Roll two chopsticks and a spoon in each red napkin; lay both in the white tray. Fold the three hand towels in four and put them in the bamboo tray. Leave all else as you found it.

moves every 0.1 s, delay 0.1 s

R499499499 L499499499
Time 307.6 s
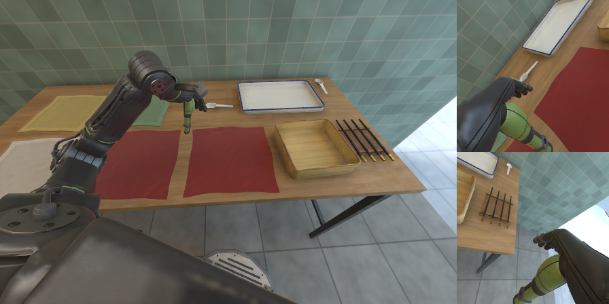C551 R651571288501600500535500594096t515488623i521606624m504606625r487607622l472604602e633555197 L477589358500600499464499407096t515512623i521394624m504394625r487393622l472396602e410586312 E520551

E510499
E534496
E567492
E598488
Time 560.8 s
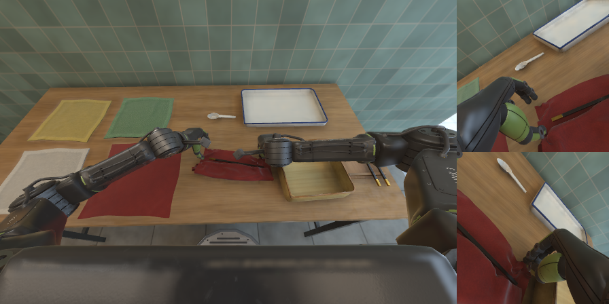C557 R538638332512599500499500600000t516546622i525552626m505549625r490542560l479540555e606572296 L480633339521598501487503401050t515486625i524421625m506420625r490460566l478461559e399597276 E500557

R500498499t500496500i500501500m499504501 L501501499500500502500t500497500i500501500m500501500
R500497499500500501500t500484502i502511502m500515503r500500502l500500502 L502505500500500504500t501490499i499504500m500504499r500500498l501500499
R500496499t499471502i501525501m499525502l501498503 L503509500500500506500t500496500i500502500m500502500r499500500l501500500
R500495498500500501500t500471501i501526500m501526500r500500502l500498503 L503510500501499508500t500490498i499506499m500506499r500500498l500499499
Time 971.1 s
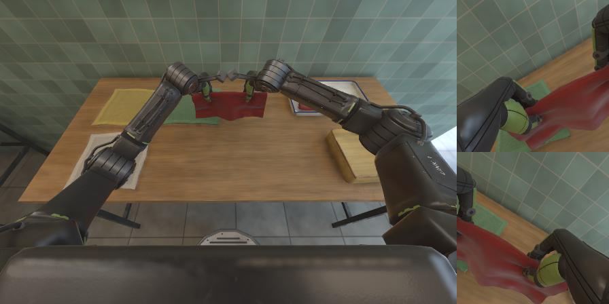C557 R523608382485597517501483599001t516532625i524550626m507546625r490543556l478541551e591570305 L486607384516597517499517401000t516465625i525450625m506454624r490457556l478458551e429595298 E500557

B502490500
B502490500
B502490500
B502490500
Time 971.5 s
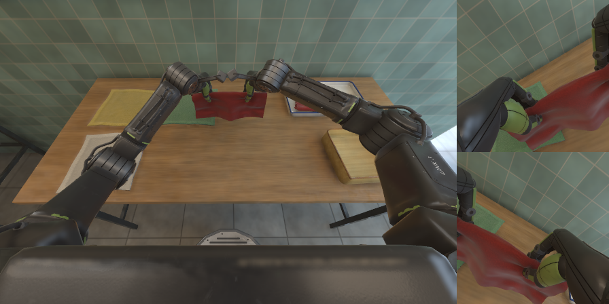C557 R523608382485597517501483599001t516532625i524550626m507546625r490543556l478541551e592570305 L486607384516597517499517402000t516465625i525450625m506454624r490457556l478458551e429595298 E500557

B502490500
B502491500
B502491499
B502492499
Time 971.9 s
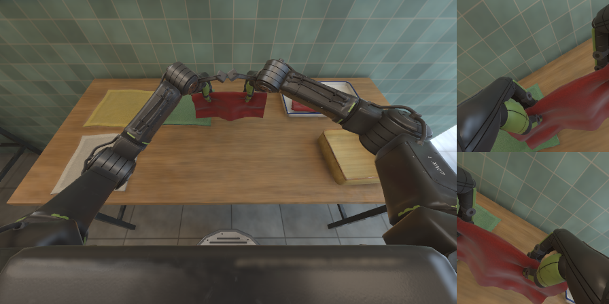C557 R523608382485597517501483599001t516532625i524550626m507546625r490543556l478541551e591570305 L486607384516597517499517401000t516465625i525450625m506454624r490457556l478458551e429595298 E500557

B502493500
B502494500
B501494500
B501495500
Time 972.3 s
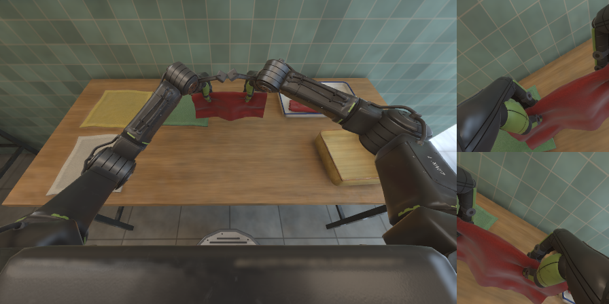C557 R523608382485597517501483599001t516532625i524550626m507546625r490543556l478541551e592570305 L486607384516597517499517401000t516465625i525450625m506454624r490457556l478458551e429595298 E500557

B501496500
hold
B500499500
hold
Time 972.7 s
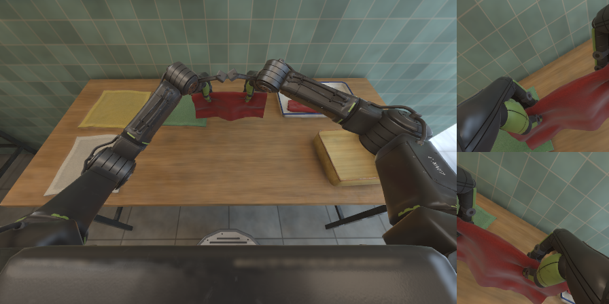C557 R523608382485597517501483599001t516532625i524550626m507546625r490543556l478541551e592570305 L486607384516597517499517401000t516465625i525450625m506454624r490457556l478458551e429595298 E500557

B500499500
B500498500
B501496500
B501495500
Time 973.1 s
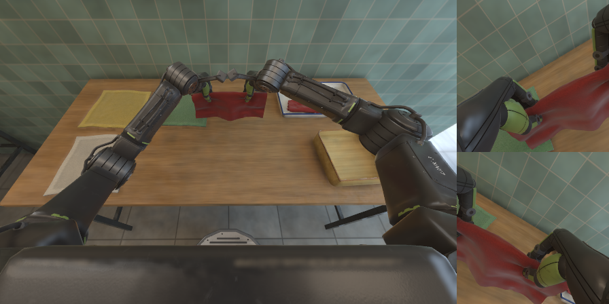C557 R523608382485597517501483599001t516532625i524550626m507546625r490543556l478541551e592570305 L486607384516597517499517402000t516465625i525450625m506454624r490457556l478458551e429595298 E500557

B501495500
B501494500
B502493500
B502492500
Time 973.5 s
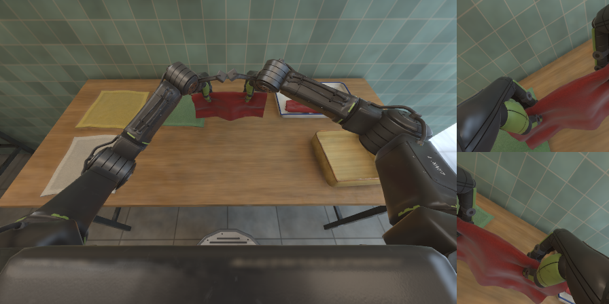C557 R523608382485597517501483599001t516532625i524550626m507546625r490543556l478541551e592570305 L486607384516597517499517402000t516465625i525450625m506454624r490457556l478458551e429595298 E500557

B502491500
B502491500
B502490500
B502490500
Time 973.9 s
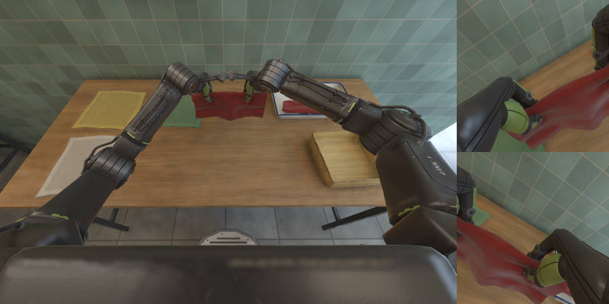C557 R523608382485597517501483599001t516532625i524550626m507546625r490543556l478541551e591570305 L486607384516597517499517402000t516465625i525450625m506454624r490457556l478458551e429595298 E500557

B502490500
B502490499
B502490500
B502490500
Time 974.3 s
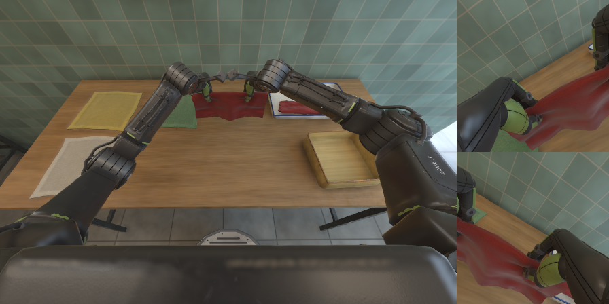C557 R523608382485597517501483599001t516532625i524550626m507546625r490543556l478541551e591570305 L486607384516597517499517402000t516465625i525450625m506454624r490457556l478458551e429595298 E500557

B502490500
B502491500
B502492500
B502492500
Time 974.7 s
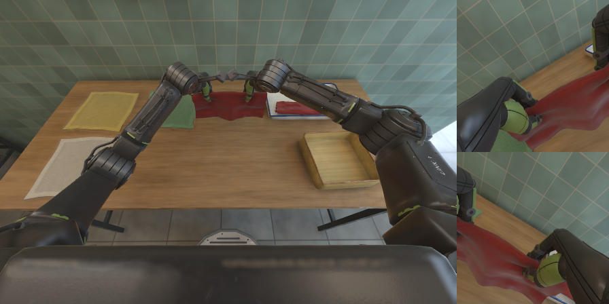C557 R523608382485597517501483599001t516532625i524550626m507546625r490543556l478541551e592570305 L486607384516597517499517402000t516465625i525450625m506454624r490457556l478458551e429595298 E500557

B502493500
B501494500
B501495499
B501496500
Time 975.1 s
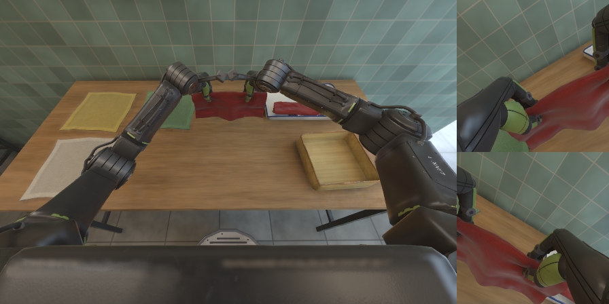C557 R523608382485597517501483599001t516532625i524550626m507546625r490543556l478541551e591570305 L486607384516597517499517401000t516465625i525450625m506454624r490457556l478458551e429595298 E500557

B501497500
hold
B500499500
hold
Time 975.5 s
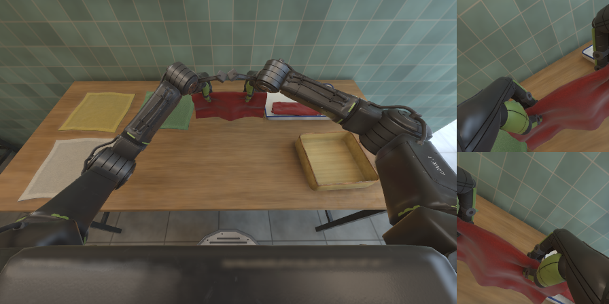C557 R523608382485597517501483599001t516532625i524550626m507546625r490543556l478541551e592570305 L486607384516597517499517401000t516465625i525450625m506454624r490457556l478458551e429595298 E500557

B500498500
B501497500
B501496500
B501495500
